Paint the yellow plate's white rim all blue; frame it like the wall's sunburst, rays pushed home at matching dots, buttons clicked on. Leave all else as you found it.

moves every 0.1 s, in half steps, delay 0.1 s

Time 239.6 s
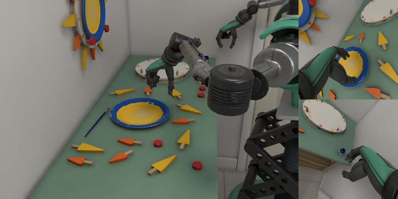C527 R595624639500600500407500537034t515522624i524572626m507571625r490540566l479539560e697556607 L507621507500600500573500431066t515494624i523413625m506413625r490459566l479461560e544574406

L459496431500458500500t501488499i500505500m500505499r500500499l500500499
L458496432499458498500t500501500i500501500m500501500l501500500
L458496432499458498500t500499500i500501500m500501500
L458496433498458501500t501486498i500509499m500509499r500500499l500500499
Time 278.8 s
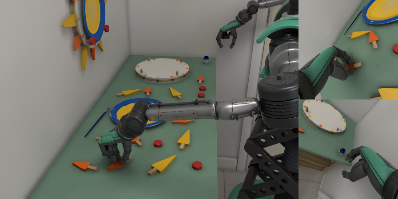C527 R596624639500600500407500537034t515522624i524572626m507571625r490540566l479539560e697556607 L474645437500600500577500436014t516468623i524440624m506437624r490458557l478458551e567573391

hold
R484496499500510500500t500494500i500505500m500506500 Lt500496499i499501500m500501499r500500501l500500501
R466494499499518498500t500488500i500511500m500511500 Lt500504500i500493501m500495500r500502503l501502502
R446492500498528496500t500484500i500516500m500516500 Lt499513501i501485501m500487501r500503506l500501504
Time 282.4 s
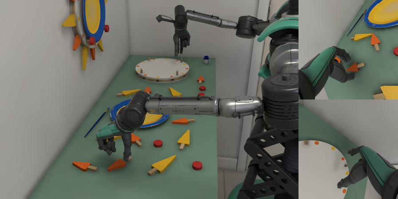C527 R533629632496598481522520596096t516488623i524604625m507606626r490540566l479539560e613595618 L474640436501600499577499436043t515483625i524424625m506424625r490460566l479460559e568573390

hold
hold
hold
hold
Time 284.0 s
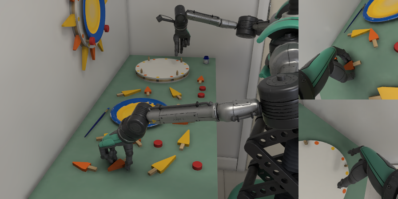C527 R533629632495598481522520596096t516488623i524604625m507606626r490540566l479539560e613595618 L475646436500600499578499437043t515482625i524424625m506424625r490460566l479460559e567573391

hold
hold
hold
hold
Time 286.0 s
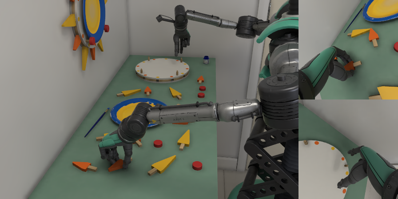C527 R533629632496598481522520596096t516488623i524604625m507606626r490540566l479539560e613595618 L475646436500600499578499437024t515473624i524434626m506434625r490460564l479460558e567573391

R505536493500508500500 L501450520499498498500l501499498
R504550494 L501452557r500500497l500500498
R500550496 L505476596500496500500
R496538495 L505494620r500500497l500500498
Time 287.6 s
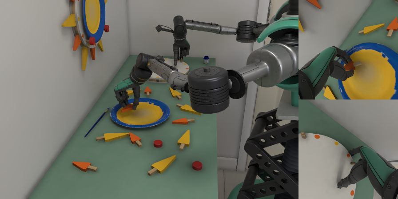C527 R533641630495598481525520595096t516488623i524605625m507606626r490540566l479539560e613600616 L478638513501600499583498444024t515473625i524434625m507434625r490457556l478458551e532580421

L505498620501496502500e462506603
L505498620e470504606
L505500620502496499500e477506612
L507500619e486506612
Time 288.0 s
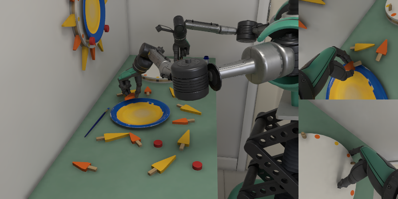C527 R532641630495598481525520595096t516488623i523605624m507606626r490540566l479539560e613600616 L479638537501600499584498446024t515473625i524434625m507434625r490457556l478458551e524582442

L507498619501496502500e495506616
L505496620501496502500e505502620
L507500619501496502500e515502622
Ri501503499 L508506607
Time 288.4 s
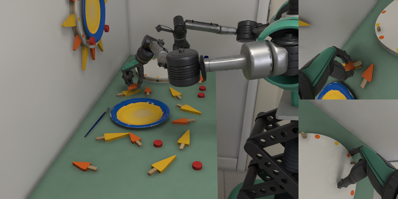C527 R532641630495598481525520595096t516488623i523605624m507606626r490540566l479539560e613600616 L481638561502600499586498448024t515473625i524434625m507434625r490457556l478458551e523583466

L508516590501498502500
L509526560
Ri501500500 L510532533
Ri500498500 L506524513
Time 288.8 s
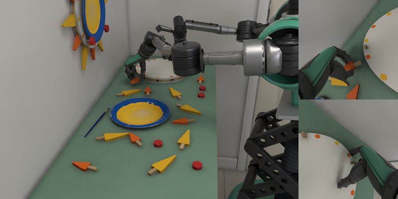C527 R532641629495598481525520595096t516488623i524608624m507606626r490540566l479539560e613600616 L483641580501600499586498450024t515473625i524434625m507434625r490457556l478458551e528585486

Ri499498501
hold
hold
hold
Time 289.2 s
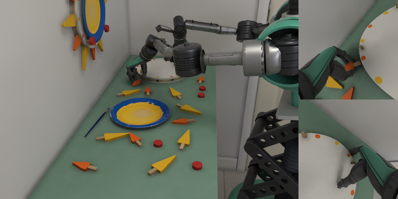C527 R532641629495598481525520595096t516488623i524606624m507606626r490540566l479539560e613600616 L484644582501600499586499450024t515473625i524434625m507434625r490457556l478458551e529586487

hold
L497498504500502500500t501486497m499506498r500500499
L495496509501504502500t501485496i499508498
L495496509m499507497
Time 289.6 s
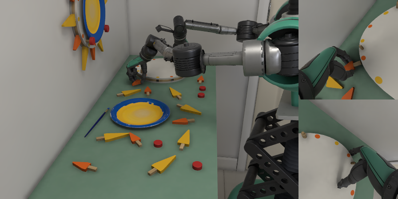C527 R532641630495598481525520595096t516488623i523606624m507606626r490540566l479539560e613600616 L483644582501600499586499449024t515473625i524434625m506434625r490457556l478458551e529586488

hold
L500500500
L503500501
L504500503
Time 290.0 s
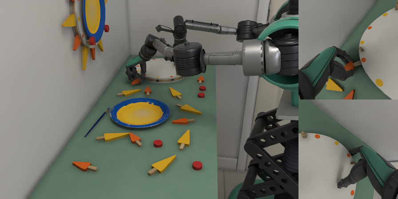C527 R532641630495598481525520595096t516488623i523606624m507606626r490540566l479539560e613600616 L483644583500600500585500448024t515473625i524434625m506435625r490457556l478458551e530586489

L505498506
L505498506
L507498505
hold
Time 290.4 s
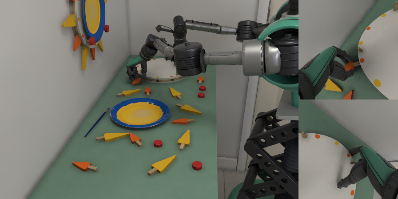C527 R532641630495598481525520595096t516488623i523606624m507606626r490540566l479539560e613600616 L484644584500600500585500448024t515473625i524434625m506435625r490457556l478458551e530586490

L504500503
hold
Ri501500500
hold
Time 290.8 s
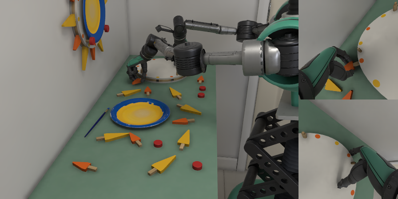C527 R532641629495598481525520595096t516488623i523606624m507606626r490540566l479539560e613600616 L484644584500600500586500448024t515473624i524434625m505434625r490457556l478458551e530586490

R499500498i501499500 Lt502477492i499513496m500511496r500500501l500500501
R496500495 L504500505t503467487i498518494m500516494
R494498492 L508500507t504466486m500516493
R493498490 L512500512i497519493r500500499l501500500
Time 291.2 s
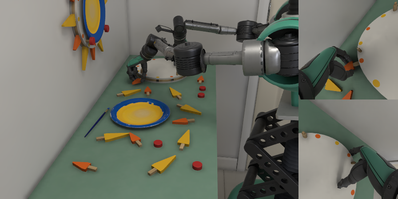C527 R532641629495598481525520595096t516488623i524607624m507606626r490540566l479539560e613600616 L484644584500600500586500448023t514472624i524434625m506435625r490457556l478458551e530586490

R494498492 L517500516m500516493
Ri501495502 L519502520
Ri501493503 L520502519
Ri501491503
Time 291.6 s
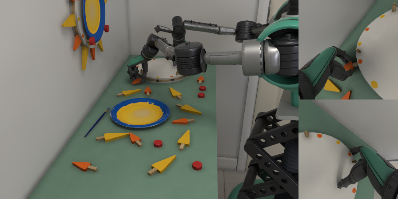C527 R531641628495598481526520595096t516488623i523611622m507606626r490540566l479539560e612601615 L485644586500600499586500449022t511471624i523434625m506434625r490457556l478458551e531586491

Ri502489504 Lt510467487i498518494m499519492
Ri502487504 L511500508
Ri502487504
Ri502486505
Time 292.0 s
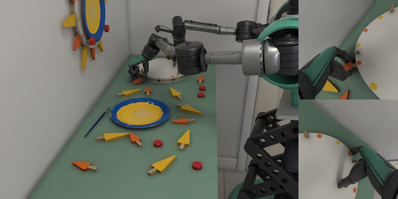C527 R532641629495598481526519595096t516488623i523611622m507606626r490540566l479539560e612600615 L486644587500600499586500449022t510471624i524435625m506433625r490457556l478458551e532586492

Ri502484505 Lt512467486
R495498494i502482505
Ri502480505
hold
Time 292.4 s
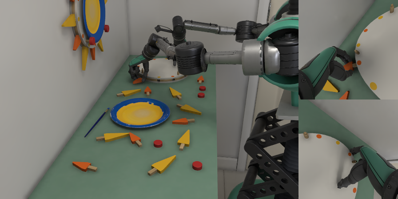C527 R532641629495598481527519594096t516488623i523610623m507606626r490540566l479539560e612600615 L486644587500600499586500448022t511471624i524435625m505434625r490457556l478458551e532586492

Ri502483505 L510500506
R491498487 L516500510t513468487m500518492
R490498485 L524500513
L528500520
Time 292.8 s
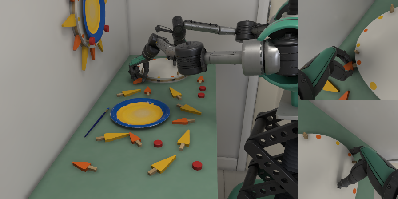C527 R532641629495598481527519594096t516488623i523609623m507606626r490540566l479539560e612600615 L486644587500600499586500449022t511471624i524435625m506434625r490457556l478458551e532586492

L527500523t511469488i497517494m499517493
Ri503481505 L525500523
L521502521
L517502516m500515494
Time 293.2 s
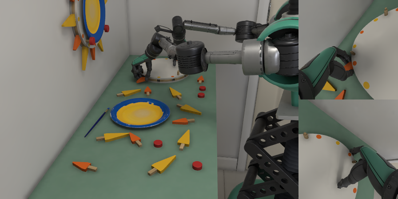C527 R532641629495598482527519594096t516488623i523610623m507606626r490540566l479539560e612600615 L489644589500600499586500449022t514472624i524434625m505435625r490457556l478458551e532587494

R490500489
hold
hold
Ri503481505
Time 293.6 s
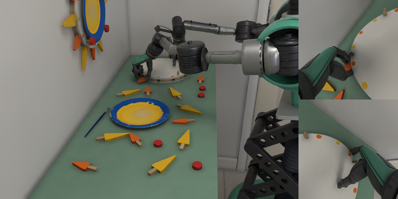C527 R531641629495598482528519594096t516488623i523610622m507606626r490540566l479539560e611600615 L490644590499600499586500449022t514472624i523434625m505435625r490457556l478458551e533587494

hold
hold
hold
Ri503481505
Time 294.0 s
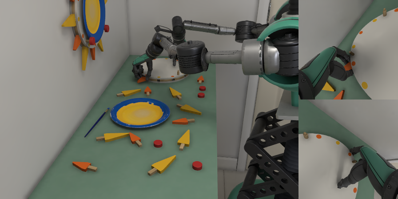C527 R532641629495598482528519594096t516488623i523610622m507606626r490540566l479539560e611600615 L490644590499600499586500449022t514472624i523434625m505435625r490457556l478458551e533587495

hold
Ri504481505
hold
hold
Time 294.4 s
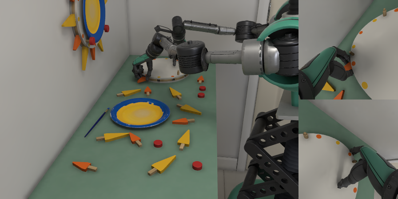C527 R532641629495598482528519594096t516488623i524610622m507606626r490540566l479539560e611600615 L490644590499600499586500449022t514472624i523434625m505435625r490457556l478458551e533587495

hold
hold
hold
hold
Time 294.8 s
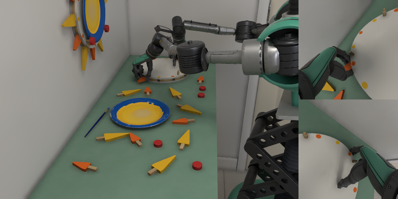C527 R532641629495598482528519594096t516488623i525611622m507606626r490540566l479539560e611600615 L490644590499600499586500449022t514472624i523434625m505435625r490457556l478458551e533587495

Ri502480506
hold
hold
hold
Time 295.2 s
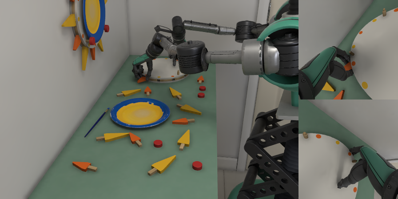C527 R531641629495598482528519594096t516488623i525611622m507606626r490540566l479539560e611600615 L490644590499600499586500449022t514472624i523434625m505435625r490457556l478458551e533587495

hold
hold
hold
Ri501480506
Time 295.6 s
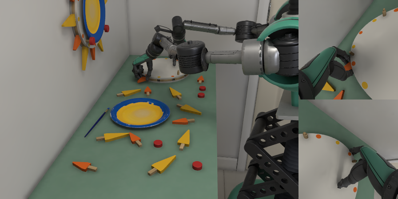C527 R531641629495598482528519594096t516488623i525611622m507606626r490540566l479539560e611600615 L490644590499600499586500449022t514472624i523434625m505435625r490457556l478458551e533587495

hold
hold
R498500496498496501500 L506500504t506479494i498512497m501510496
R506496504500498500500 L500500496500500500500t502495499i500503499m500503499e496492497
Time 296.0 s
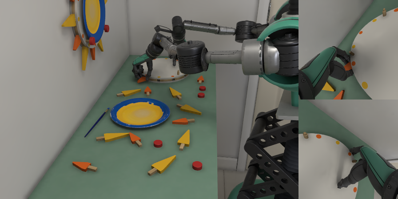C527 R531641629495598482528519594096t516488623i524612622m507606626r490540566l479539560e611600615 L490644590499600499586500449022t514472624i523434625m505435625r490457556l478458551e533587495

R508486507 L497500495t500501500i500499500m500499500
R504470505 L497498495t500501500i500499500m499498500
R498444501498496501500 L497494495t500501500i500498500m500498500
R490428498500492500500i499492501 L495486494t500502500i500498500m500498500
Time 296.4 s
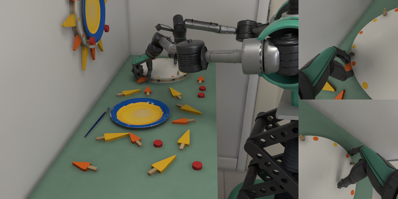C527 R533639631495598482528519594096t516488623i526600626m507606626r490540566l479539560e613600616 L489644589499600499586500449027t514474625i523433625m505433625r490457556l478458551e532586494

R479446499500480500500i499504499 L493474490t500507500i500493500m500494500r500501502l500501501
R470474499500468500500i498512497 L493464490t501503500i500497500m501497500r500503503l500500503
R463496498500460500500i499513497e489484501 L493452486500492500500t501506500i500493500m501492500r500502506l500502505
R458500496500458500500 L492442475500482500500i500497500m501496500l500501503
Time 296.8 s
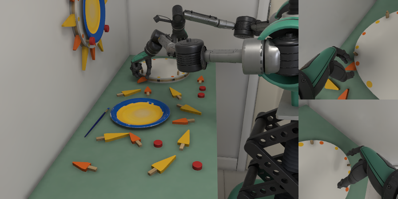C527 R529629630498598481516519597096t516488623i525597627m507606626r490540566l479539560e610595616 L488640587499600499586500449036t514479625i523427626m505429625r490458558l478459552e531584492

R457500494500458500500 L484454441500474500500r500500503l501503504
R459498493498460501500 L475476408499470498500r500500502e470484430
R459498493501460502500 L471496387499468498500r500500502l501501503e469490415
R457500494501460502500 L472500384499466498500r500500502e476494414
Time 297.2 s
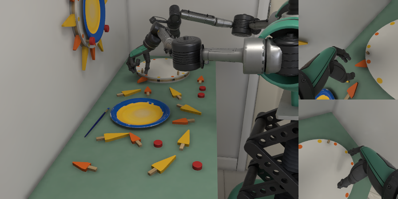C527 R521629630504598481487520597096t516488623i524606624m507606626r490540566l479539560e607593615 L485631577500600499593500463043t515482625i523424626m506425625r490460562l479461557e527580484

R457502494500460500500 L472502384499466498500r500500502e481498416
R458500496498460501500 L471502385499466498500r500500502l500500501e486498418
R457500494499460503500 L471502385499466498500
R460500495501460502500 L472502384497466499500
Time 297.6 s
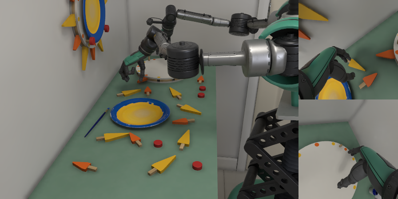C527 R513629628509598482461520590096t516488623i524606624m507606626r490540566l479539560e603591613 L480631554500600500599500485043t515482625i523424626m506425625r490460565l479461559e523579466

R459498493500460500500 L472500384497466499500
R460498495500460500500 L472502384500468500500e505496424
R459500493500460500500 L472502384500468500500e509494427
R459500493501460502500 L472502384499468498500e511496432
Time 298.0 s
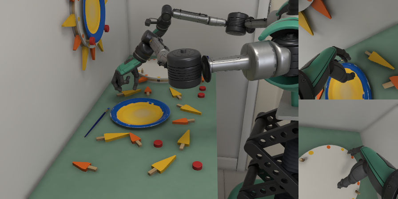C527 R504629628513598485437520575096t516488623i524606624m507606626r490540566l479539560e598589610 L474631532501600500600500508043t515482625i523424626m506425625r490460566l479461559e523579451

R459500493501460502500 L471500387499466498500e514498438
R462502494500462500500 L471502385500466500500e517498438
R467500496500468500500 L473500386500466500500e518498442
R474500497500474500500 L472500384499468498500e520498446
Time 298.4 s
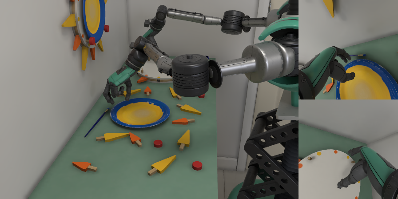C527 R496629626517598489419520555096t516488623i524606624m507606626r490540566l479539560e591585603 L468632509501600500595499531043t515482625i523424626m506425625r490460566l479461559e525578437

R483498497501482502500 L473500386499468498500e520498450
R490498498501490502500 L473500386498466501500e520496455
R496500500500496500500 L473502386498466501500e520498459
L471500387500468500500e521496461
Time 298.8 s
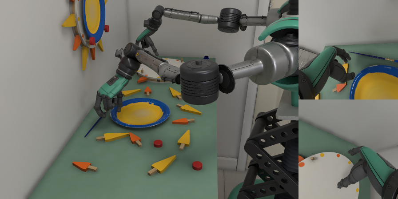C527 R492629626518598492412520543096t516488623i524606624m507606626r490540566l479539560e587582598 L462632486501600500585499552043t515482625i523424626m506425625r490460566l479461559e530578426

L471500387500468500500
L473500386500466500500
L471500387500466500500
L473500386500468500500
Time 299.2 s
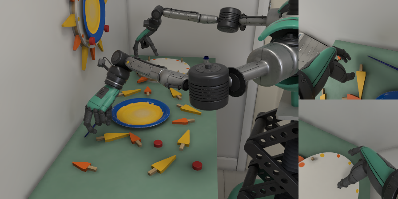C527 R492629626518598491412520543096t516488623i524606624m507606626r490540566l479539560e586582597 L456632463501600501571498570043t515482625i523424626m506425625r490460566l479461559e534578418

L474500392498470501500
L477500402498470501500
L484500426500476500500
L488500448500484500500
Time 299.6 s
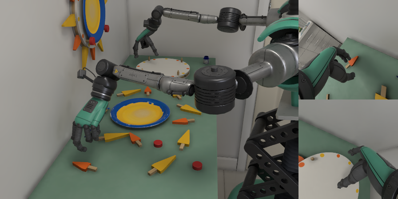C527 R492629626518598492412520543096t516488623i524606624m507606626r490540566l479539560e586582597 L451633441501600501554498584043t515482625i523424626m506425625r490460566l479461559e536578415

L492500466498490501500
L495500476498494501500
hold
hold
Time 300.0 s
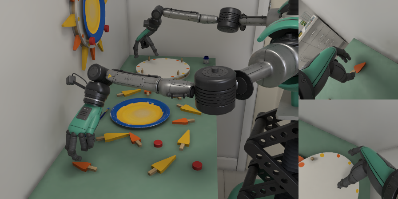C527 R492629626518598491412520543096t516488623i524606624m507606626r490540566l479539560e586582597 L449633433501600501547499588043t515482625i523424626m506425625r490460566l479461559e537578415

L500498500
hold
hold
hold
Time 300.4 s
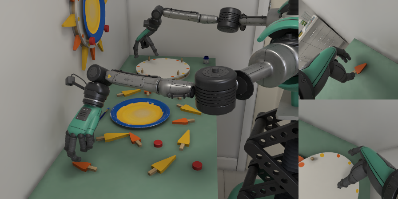C527 R492629626518598491412520543096t516488623i524606624m507606626r490540566l479539560e586582597 L449633432501600501547499588043t515482625i523424626m506425625r490460566l479461559e537578415

hold
L501500502e500492500
hold
hold
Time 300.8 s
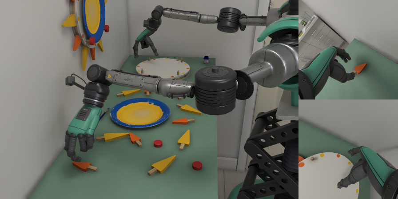C527 R492629626518598491412520543096t516488623i524606624m507606626r490540566l479539560e586582597 L449633432501600501547499588043t515482625i523424626m506425625r490460566l479461559e537578415

hold
L500524504500508500500
L500548509500516500500
L500556509500516500500
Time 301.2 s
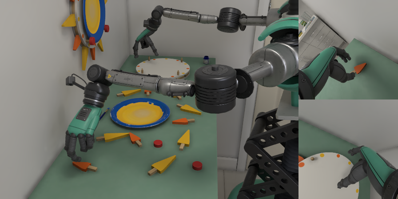C527 R492629626518598491412520543096t516488623i524606624m507606626r490540566l479539560e586582597 L449634433501600501548499588043t515482625i523424626m506425625r490460566l479461559e537577414

L499546507500512500500
L500536504
L501528502
L500516500
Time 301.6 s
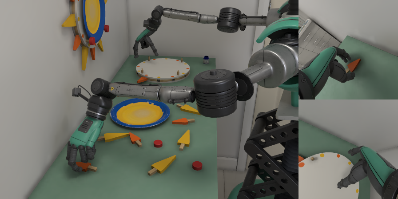C527 R492629626518598491412520543096t516488623i524606624m507606626r490540566l479539560e586582597 L449644434501600501556499583043t515482625i523424626m506425625r490460566l479461559e537580415

hold
hold
hold
L500502500t500494500i501506500m500505500
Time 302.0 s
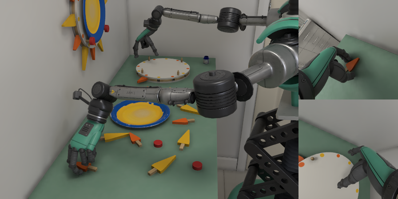C527 R492629626518598491412520543096t516488623i524606624m507606626r490540566l479539560e586582597 L449646434501600501556499583043t515482625i523425625m506425625r490460566l479461559e537581415

L500504500t500488500i501511500m500511500
Lt500487500i500512500m500512500
Lt500497500i500504500m500502500
Lt500495498i499503499m500502499r500500499
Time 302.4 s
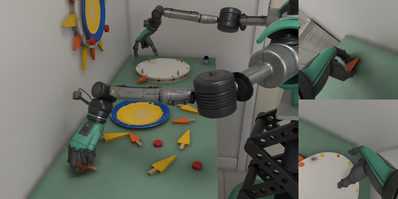C527 R492629626518598491412520543096t516488623i524606624m507606626r490540566l479539560e586582597 L448646434501600500555499583027t515474625i524431626m506433626r490460566l479461559e537581415

Lt501491497i499503499m500504498r500500497l500499498
R500502500 L502500499500502500500t501488497i499505499m500506498l501500497
R497518499500498500500 L503478501500508500500t501490498i499505499r500500497l501499497
R496538497 L505456506502514499500t501490498i499506499m500507498r500500497l501499497
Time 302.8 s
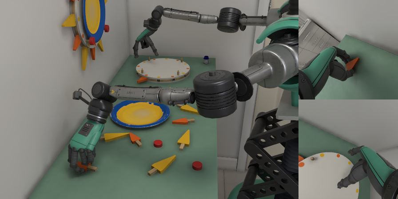C527 R492629626518598491412520543096t516488623i524606624m507606626r490540566l479539560e586582597 L449646435501600501556499583025t515472624i524432626m506432625r490460563l479461558e537581415

R496550495 L521454534502526499500
R501550497 L542472562500536500500r500500497l500500498
R505536497 L553488581500540500500r500500497l500500498
R512522497 L556494586500540500500
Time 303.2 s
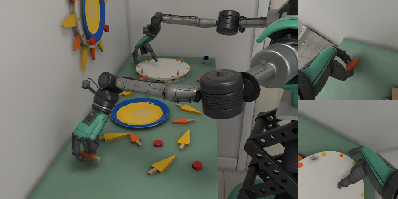C527 R491638625518598491412520542096t516488623i524606624m507606626r490540566l479539560e585584595 L453639441501600501569499573025t515473624i523433626m506433625r490460560l479460555e540579410

R507508496 L557498588500542500500t500489497r500499498l500499498
L557500590500542500500e507492492
L558498587501542497500
L557498588501542497500r499499499l500499499
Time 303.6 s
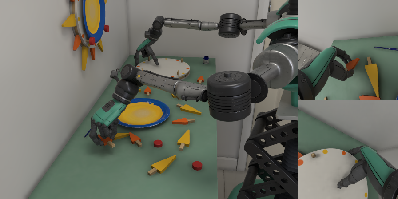C527 R493641625518598492412520542096t516488623i524606624m507606626r490540566l479539560e587588598 L464639458500600500586500550025t515473624i523433626m506433625r491459558l479459552e543578407

L558500587502542499500
L557500588502540499500
L557498588500540500500r500499499
L557498588500542500500
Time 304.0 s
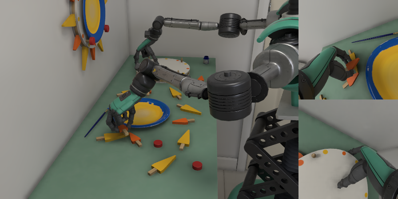C527 R493641625518598492412520542096t516488623i524606624m507606626r490540566l479539560e587588597 L476638475501600500597499524025t515473624i523433626m506433625r490458557l478458552e543578407

L557498588502542499500
L557498588502542499500e480498523
L558498587500540500500
L558498587500540500500
